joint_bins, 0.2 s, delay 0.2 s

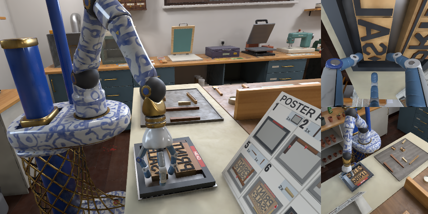R joints 51 32 0 112 -20 25 -8, 331 -404 35, 2 -26 -96, 90 -42 13, 61, tips 0 -39 146, 34 20 146, -33 19 146. Torso joints 572. Base. Camera 298 -879 452, 8 92 -39, 99 -11 -4

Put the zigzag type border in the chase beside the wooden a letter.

129 125 129 127 129 132 126 114 128 128 128 128 128 128 128 128 128 128 128 128 128
